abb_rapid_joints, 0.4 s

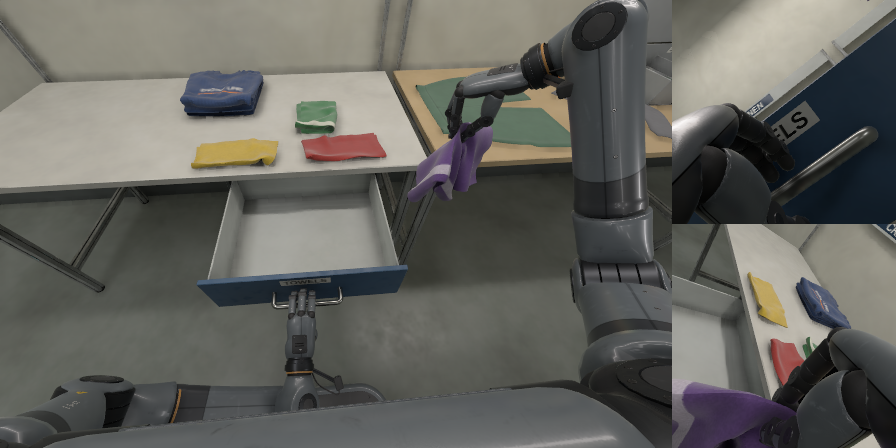R joints 33 47 10 108 80 -99 -20, 567 -292 1076, 7 9 -99, 60 79 11, 1, tips 20 31 123, 24 50 125, 6 48 125, -13 48 121. L joints 18 32 -98 83 -79 -94 131, 375 44 706, 86 -4 -51, -51 2 -86, 42, tips 17 -17 124, 26 -76 125, 6 -76 125, -15 -76 121. Torso joints 618. Base. Head -5 52. Camera 125 -7 1365, 61 -5 -79, -9 -100 0
T_ROB_R: MoveAbsJ [32.7,47.1,9.6,108.0,79.6,-99.1,-19.6], vmax, fine, tool0;
T_ROB_R: g_MoveTo 1.1;
T_ROB_R: Set_thumb [20.2,31.5,123.0];
T_ROB_R: Set_index [23.7,50.2,124.9];
T_ROB_R: Set_middle [5.6,47.8,125.1];
T_ROB_R: Set_ring [-12.6,47.9,121.4];
T_ROB_L: MoveAbsJ [17.8,32.4,-98.1,82.8,-79.2,-93.5,130.9], vmax, fine, tool0;
T_ROB_L: g_MoveTo 42.0;
T_ROB_L: Set_thumb [16.8,-17.5,123.6];
T_ROB_L: Set_index [26.2,-76.2,124.8];
T_ROB_L: Set_middle [5.6,-75.8,124.9];
T_ROB_L: Set_ring [-15.2,-75.9,120.7];
Set_torso [617.6];
Set_base [0.0,0.0,0.0];
Set_head [-4.9,52.1];

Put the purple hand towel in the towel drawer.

T_ROB_R: MoveAbsJ [32.8,47.1,9.5,107.9,79.6,-99.2,-19.7], vmax, fine, tool0;
T_ROB_R: g_MoveTo 0.0;
T_ROB_R: Set_thumb [22.7,70.5,103.4];
T_ROB_R: Set_index [21.6,23.5,110.3];
T_ROB_R: Set_middle [5.6,34.6,117.2];
T_ROB_R: Set_ring [-12.2,48.3,121.2];
T_ROB_L: MoveAbsJ [16.4,36.9,-98.6,93.6,-79.0,-93.9,124.7], vmax, fine, tool0;
T_ROB_L: g_MoveTo 42.3;
T_ROB_L: Set_thumb [16.9,-17.6,123.6];
T_ROB_L: Set_index [26.5,-76.2,124.7];
T_ROB_L: Set_middle [5.6,-75.9,124.8];
T_ROB_L: Set_ring [-15.5,-76.5,120.7];
